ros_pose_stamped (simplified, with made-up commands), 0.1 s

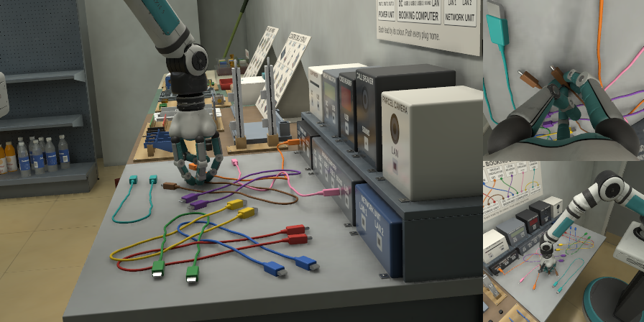R 488 399 19, 0 0 -100, 79 -61 0, 30, tips 0 28 100, 12 -3 148, 12 16 147, -12 17 147, -12 -3 149. Base. Camera 522 -1011 379, 4 97 -23, 100 -6 -7
pose: {position: {x: 0.4878, y: 0.3987, z: 0.0190}, orientation: {x: -0.897, y: -0.442, z: 0.001, w: 0.001}}
gripper: {position: 0.0302}
thumb: {thumb_x: 0.0000, thumb_y: 0.0284, thumb_z: 0.0996}
index: {index_x: 0.0119, index_y: -0.0031, index_z: 0.1484}
middle: {middle_x: 0.0121, middle_y: 0.0164, middle_z: 0.1468}
ring: {ring_x: -0.0120, ring_y: 0.0167, ring_z: 0.1467}
little: {little_x: -0.0124, little_y: -0.0034, little_z: 0.1491}
base: {forward: 0.0000, left: 0.0000, turn_left: 0.000}

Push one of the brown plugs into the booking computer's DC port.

pose: {position: {x: 0.4925, y: 0.3988, z: 0.0471}, orientation: {x: -0.873, y: -0.488, z: -0.005, w: 0.000}}
gripper: {position: 0.0300}
thumb: {thumb_x: 0.0000, thumb_y: 0.0283, thumb_z: 0.0996}
index: {index_x: 0.0004, index_y: -0.0014, index_z: 0.1424}
middle: {middle_x: 0.0121, middle_y: 0.0168, middle_z: 0.1465}
ring: {ring_x: -0.0120, ring_y: 0.0170, ring_z: 0.1467}
little: {little_x: -0.0008, little_y: -0.0024, little_z: 0.1436}
